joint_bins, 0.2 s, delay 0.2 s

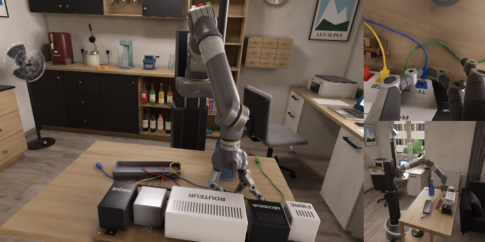R joints 19 58 18 83 -31 45 -87, 703 -65 854, 7 4 -100, 16 98 6, 9, tips 0 -16 174, 30 96 176, 0 17 177, -30 105 172. Torso joints 835. Base. Camera 1278 -367 1354, -91 21 -36, 21 98 4

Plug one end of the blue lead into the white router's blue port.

128 130 128 125 128 130 126 1 128 128 128 128 128 128 128 128 128 128 128 128 128 128 128 128
